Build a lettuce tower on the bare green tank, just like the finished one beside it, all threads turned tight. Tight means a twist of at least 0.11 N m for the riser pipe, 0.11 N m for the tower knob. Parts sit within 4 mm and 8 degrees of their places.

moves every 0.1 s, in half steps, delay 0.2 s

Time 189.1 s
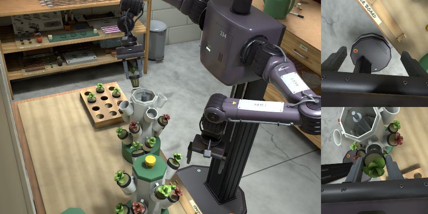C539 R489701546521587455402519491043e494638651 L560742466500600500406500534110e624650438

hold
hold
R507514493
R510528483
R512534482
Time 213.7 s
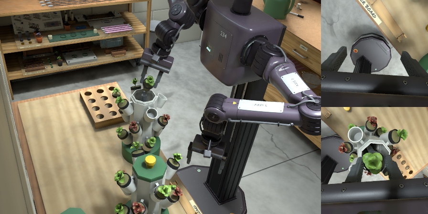C539 R506687510478597498403478509043e515596584 L560742466500600500406500534110e623649438

R528536456505478497500e508532445
R508548490502488499500e490530472
R497534507499496498500e489518491
hold
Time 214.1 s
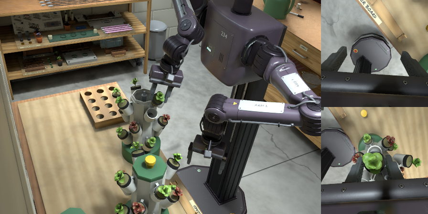C539 R512695499481598499402481491043e517601572 L560742466500600500406500534110e623649438

hold
hold
hold
hold
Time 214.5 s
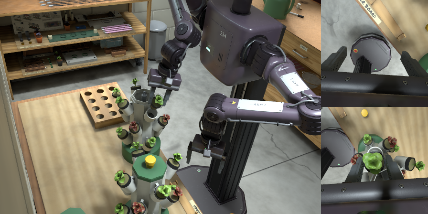C539 R512696500481598498402481491043e517602572 L560742466500600500406500534110e623649438

R496514491
R495528482
R495534493
R494534512
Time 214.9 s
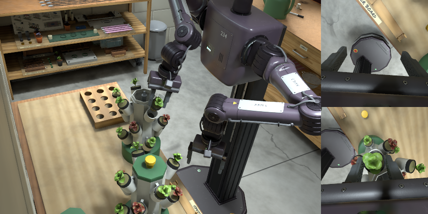C539 R511699497482598499402481491043e517604569 L560742466500600500406500534110e623649438

R493534522
R493532525
R494524519
R496516512
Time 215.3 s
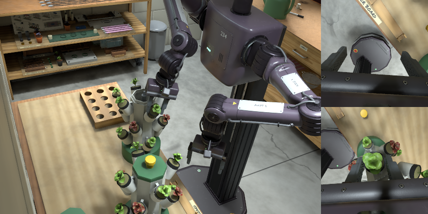C539 R510707500481598498402481491043e514607570 L560742466500600500406500534110e623649438

hold
R502502503
hold
hold
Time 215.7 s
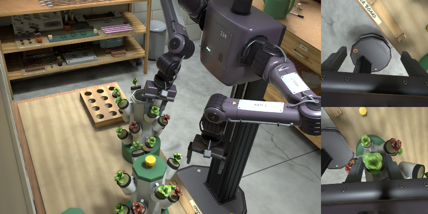C539 R509710501481598498402481491043e512608570 L560742466500600500406500534110e623649438

R501498504
hold
R499498506
hold
hold
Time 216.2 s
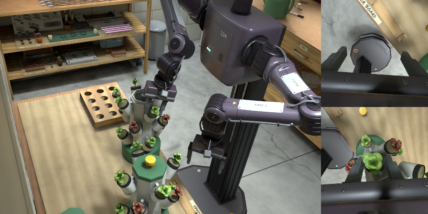C539 R509710501481598498402481491043e512608570 L560742466500600500406500534110e623649438

R501498504
hold
hold
R502498503500500500512
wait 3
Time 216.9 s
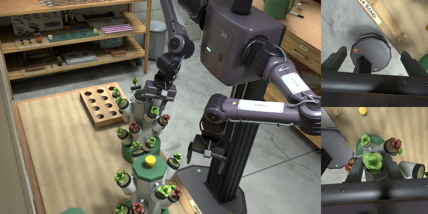C539 R509710502481598498402481491043e512608571 L560742466500600500406500534110e623649438

hold
hold
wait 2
R506468498
R512436496
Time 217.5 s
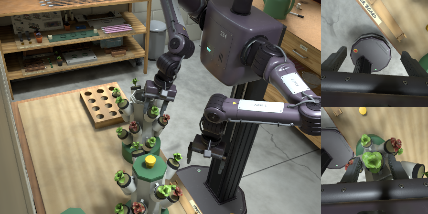C539 R509710501481598498402481491055e512608571 L560742466500600500406500534110e623649438

R510416508497498500500
R500412524496496498500
R486418549495494496500
R474430567494494495500
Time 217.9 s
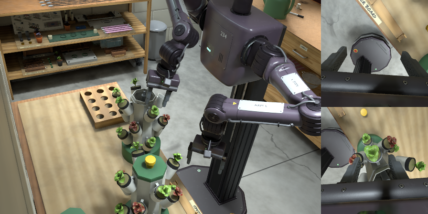C539 R510693503482598497402482490055e514600577 L560742466500600500406500534110e623649438

R470438575493494493500
R468442576493494493500e486478598
R467458582494492495500
R465480586491492494500
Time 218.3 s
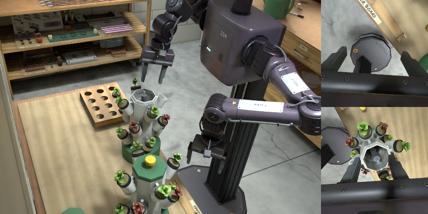C539 R503679518487599490402486486055e510594600 L559742466500600500406500534110e623649438

R465510586491492494500
R465536583493492493500
R469554578493492493500
R470564572494494495500
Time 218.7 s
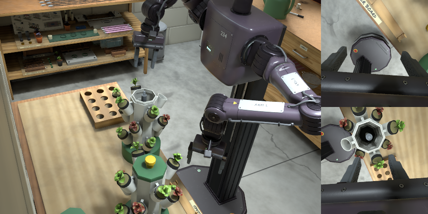C539 R496680536492598483403489480055e504598623 L560742466500600500406500534110e623649438

R472566568494494495500e486546571
R472566568492494496500
R473566570492494496500e489570574
R473566570494494495500e487586575
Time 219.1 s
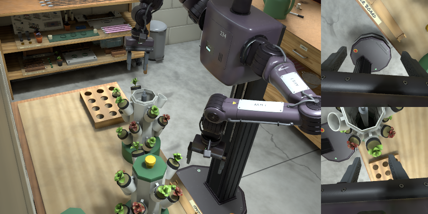C539 R489695551498597477403492476055e501609641 L560742466500600500406500534110e624650438

R472566571494494495500e495596572
R469566571492494496500e510588569
R471566570492492496500e520574559
R473566570494492495500e523564550
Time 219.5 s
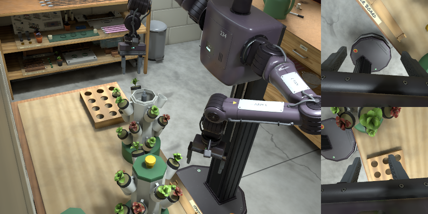C539 R482710566503596471404494472055e501629657 L560742466500600500406500534110e624650438

R473566570494494495500e526560543
R472564568494494495500
R472566568492494496500
R472566568492492496500
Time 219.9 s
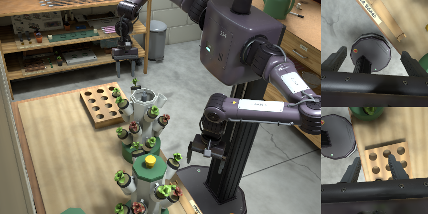C539 R476725582509594466406497467055e507643668 L560742466500600500406500534110e624650438

R473566570494492495500
R474564567492494496500
R474564567492494496500
R473562566494494495500
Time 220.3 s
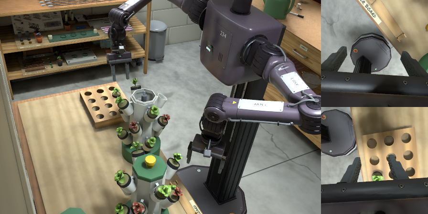C539 R470740597515591461408499462055e511647671 L560742466500600500406500534110e624650438

R477554558495494496500e484518487
R482542544496496498500
R493524525497498500500
hold
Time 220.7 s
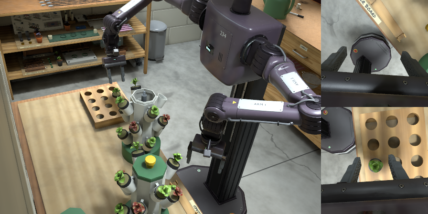C539 R464752610520588458409500458055e509651669 L559742466500600500406500534110e623649438

hold
hold
hold
hold
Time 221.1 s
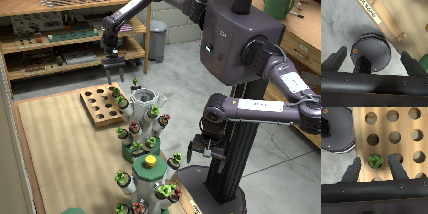C539 R464753610520588457409500458055e509651669 L560742466500600500406500534110e624649438

hold
R505498497
hold
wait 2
R501522502
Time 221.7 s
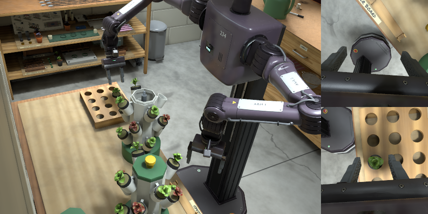C539 R464753610520588457409500458055e509651669 L560742466500600500406500534110e623649438

R501544502
R501554502
R501554502
R503546500
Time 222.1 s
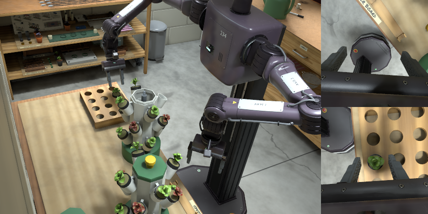C539 R464759610520588457409500458055e506653666 L560742466500600500406500534110e623649438

R503534500
R503526500
R503522500
hold
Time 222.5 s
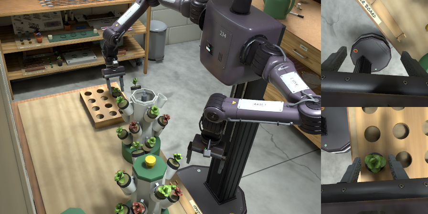C539 R464769610520588457409500458055e503656663 L560742466500600500406500534110e624649438

R500502500
hold
R503498500500500500495
hold
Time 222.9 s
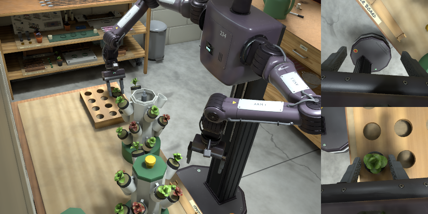C539 R464772610520588457409500458055e502656662 L560742466500600500406500534110e624649438

hold
hold
R502498499500500500495
R502498499500500500495
R503498500500500500495
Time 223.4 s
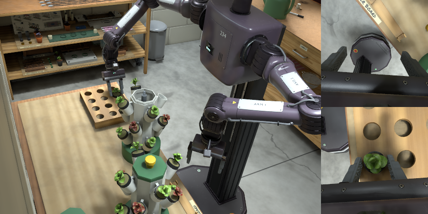C539 R464772610520588457409500458048e502656663 L560742466500600500406500534110e624649438

R503498500500500500495
hold
R502498499500500500495
hold
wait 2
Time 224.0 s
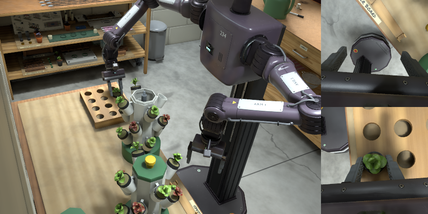C539 R464772610520588457409500458045e502656662 L560742466500600500406500534110e624649438

R503494500
R503486500
R501474502
R501460502
R503438500
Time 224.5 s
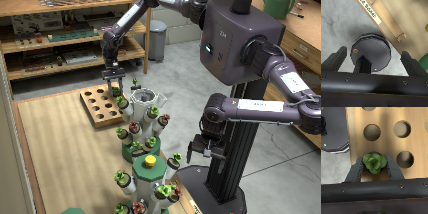C539 R464769610520588457409500458045e503655664 L560742466500600500406500534110e624649438

R504418499
R512406489501494502500
R522408475503486505500
R536424460503476508500
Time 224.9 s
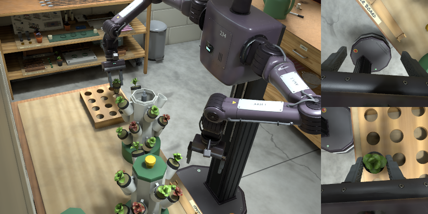C539 R465752609520588458410499456045e509651670 L560742467500600500406500534110e624649438

R546440448504468509500
R551448440505466511500
R551452440504466512500e487480485
R550456443504466512500
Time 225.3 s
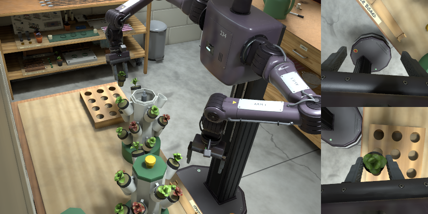C539 R474738599521591465422495438045e511649671 L560742466500600500406500534110e623649438

R550454443504466512500
R552456442505466511500
R550456443505468511500
R550454443502468510500
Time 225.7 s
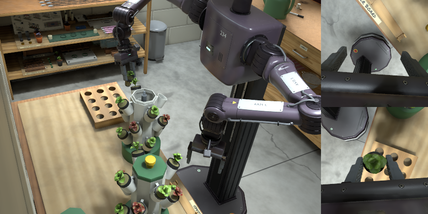C539 R485728586520594474441491420045e506644667 L560742466500600500406500534110e623649438

R549454441502466510500
R550456443504466512500
R549454444504466512500e465454437
R549454444505466511500e468442427
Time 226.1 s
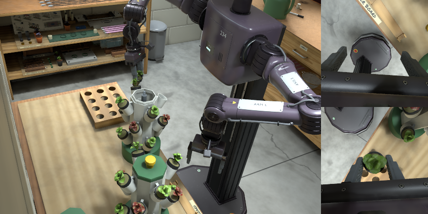C539 R495718573517597482465489407045e498638657 L560742466500600500406500534110e623649438

R547454442505466511500e474436421
R549454441504468512500e481440418
R550454443502468510500e489446415
R549456444502466510500e501438414
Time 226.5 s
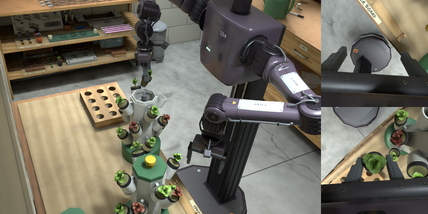C539 R505708560512599490491491401045e493625640 L560742466500600500406500534110e623649438

R546454443504466512500e512430413
R546454443504466512500e517440412
R547454442504466512500e521450415
R546456443504468512500e527456417
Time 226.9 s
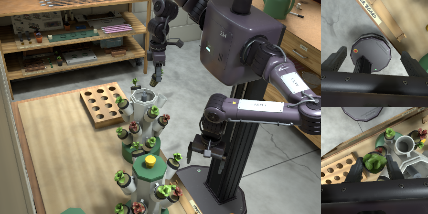C539 R516698546505600495518494402045e495611621 L560742466500600500406500534110e623649438

R541466447504468509500e539452424
R522498458502476506500e535464439
R502526472501486504500e515490455
R494526487
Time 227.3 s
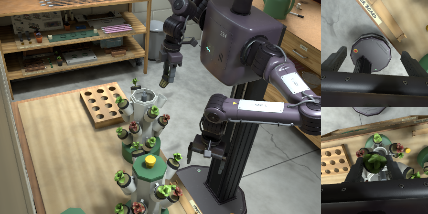C539 R524693534498600499540500408045e502601604 L560742466500600500406500534110e623649438

hold
hold
hold
hold
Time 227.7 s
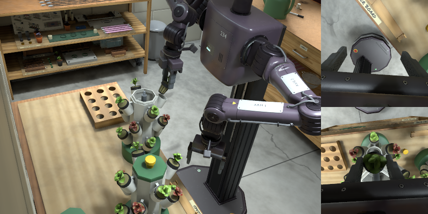C539 R522696532497600499542500409045e502601601 L559742466500600500406500534110e623649438

hold
R501498504
hold
hold
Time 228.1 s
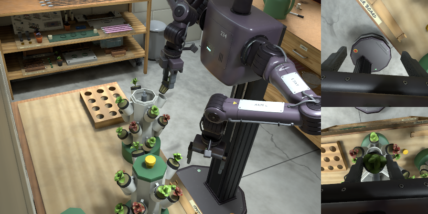C539 R523696532497600499542500409045e502601601 L560742466500600500406500534110e623649438

hold
hold
R502500503
R509508506
R518522512
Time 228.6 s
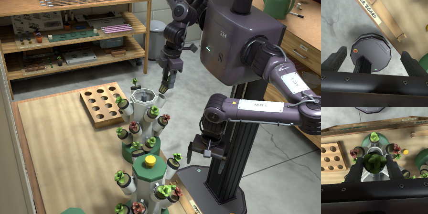C539 R523696532497600499542500409045e502601601 L560742466500600500406500534110e623649438

R514532510
R500536503
R488534496
R481534494
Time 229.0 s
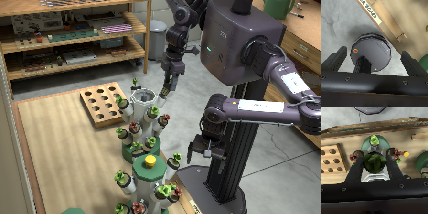C539 R525701533497600499542500409045e500604599 L560742466500600500406500534110e623649438

R484530494
R489522498
R494510502
R500502503
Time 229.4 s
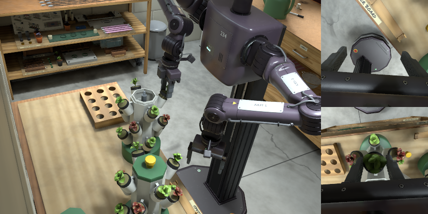C539 R521709532497600499542500409045e499607596 L560742466500600500406500534110e623649438

hold
hold
hold
R501500502500500500511
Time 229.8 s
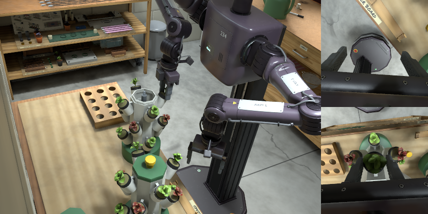C539 R521710532497600499542500409045e498608596 L560742466500600500406500534110e623649438

hold
R501498504
R501498504
hold
hold
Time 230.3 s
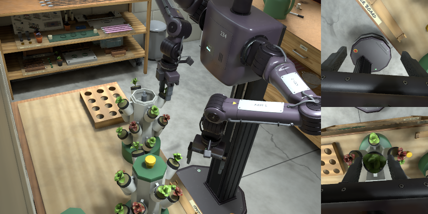C539 R521710531497600499542500409056e498608596 L560742466500600500406500534110e623649438

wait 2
R509470506 L487474509496496501500
R511440512 L471448518493494500500
R501430533500506500500 L461428525491492501500
R488438552500514500500 L456420528490490502500e438454495
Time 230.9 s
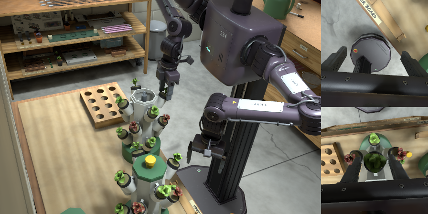C539 R522705532497600499542500409056e500605599 L558738467500600498405500532110e619648438

R469464571500522500500 L454416528490490502500e427432505
R454492581499528498500 L454416528490490502500e430414515
R450516582500530497500 L455418527490490502500e434412524
R453530579502530499500 L455418527490490502500e441408534
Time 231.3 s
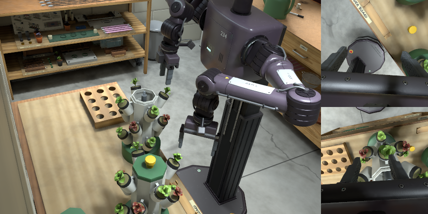C539 R517695544497600499530500405056e499603617 L548721472498600491403501525110e605634439

R460544575500530500500 L456418524490490502500e446404545
R463556570500528500500 L457416526490490502500e455398558
R466562566502528499500 L457416526491490501500e465398571
R466566563500528500500 L457420526491490501500e473404580
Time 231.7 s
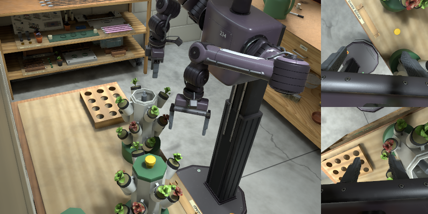C539 R507703561498600499507499400056e497611633 L537703478497598482402500518110e594612448

R468568562500528500500 L463432521491492501500e482420576
R468568562500528500500 L473446517492494503500e490440566
R468568559500528500500 L487470509497496502500e495468538
R470566555500528500500
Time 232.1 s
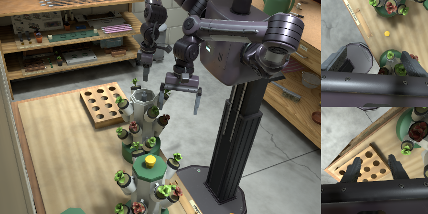C539 R499718575499600500485500401056e496622644 L528686483498597475401500511110e591594465

R475556547500524500500e506552540
R481542535500518500500e507550534 L502500496
R491522521500510500500e504530517
Re501508504
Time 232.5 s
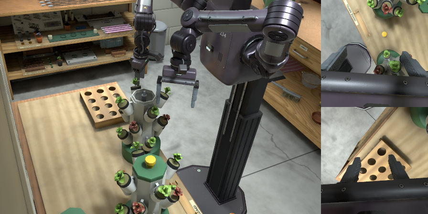C539 R492732586500600500467500406056e498633654 L527684483497597474400500509110e591593466

hold
hold
hold
hold
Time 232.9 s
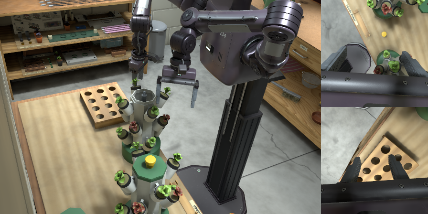C539 R491734588500600499464500407056e498634655 L527684484497597474400500509110e591593466

R502498496
L504500499
hold
L503498498
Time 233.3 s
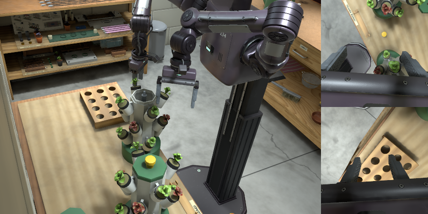C539 R491734587500600500464500407056e498634655 L527684483497597474400500509110e591593466

hold
R502498499
B500500498
B500502490
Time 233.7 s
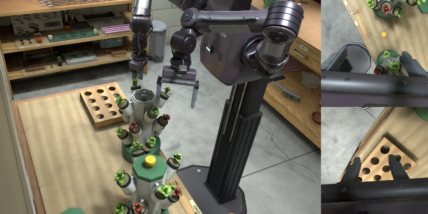C539 R491734587500600500464500407056e498634655 L527684483497597474400500509110e591593466

B501503480
B501505469
B501507460
B501508451
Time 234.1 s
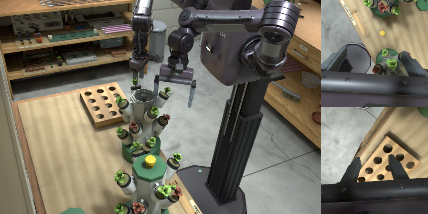C539 R493734592500600500459500409056e503634659 L522684486496597474401500515110e585593465

B502509443
B502510436
B502511431
B503512427
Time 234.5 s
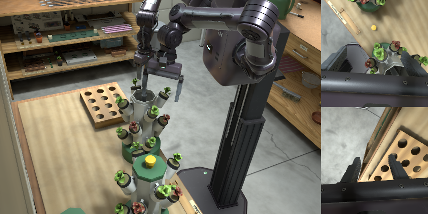C539 R499734606500600500444500417056e521634670 L510684496492597475405500532110e568593465

B503513424
L503500498 B503513422
B503512423
B503512424
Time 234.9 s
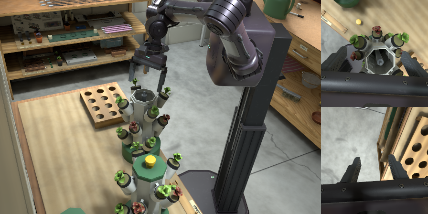C539 R511734623500600500426500433056e547634680 L496684513486597478415500553110e546593469

B502511427
B502511430
B502510436
B502509443
